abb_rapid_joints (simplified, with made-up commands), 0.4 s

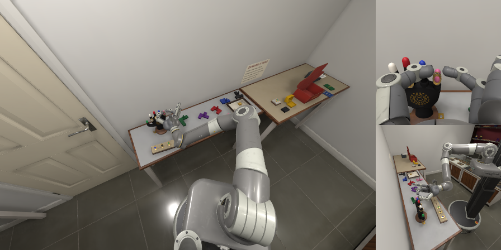R joints 8 90 52 110 -3 -86 66, 606 467 220, 78 63 0, 63 -78 -6, 16, tips 0 -21 158, 30 119 162, 0 19 161, -30 123 158. Torso joints 913. Camera 11 171 952, 57 12 -82, 20 -98 0
MoveAbsJ [7.5,89.9,52.2,110.1,-2.6,-86.0,65.5], v10, fine, tool0;
g_MoveTo 16.3;
Set_thumb [0.0,-21.0,157.9];
Set_index [30.3,119.1,161.9];
Set_middle [0.0,18.5,160.5];
Set_ring [-30.3,123.5,158.2];
Set_torso [913.2];

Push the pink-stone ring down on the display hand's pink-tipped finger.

MoveAbsJ [7.2,90.2,52.1,109.4,-2.9,-85.8,65.6], v10, fine, tool0;
g_MoveTo 5.7;
Set_thumb [0.0,-16.0,157.9];
Set_index [30.3,125.1,156.9];
Set_middle [0.0,13.5,160.5];
Set_ring [-30.3,124.5,157.2];
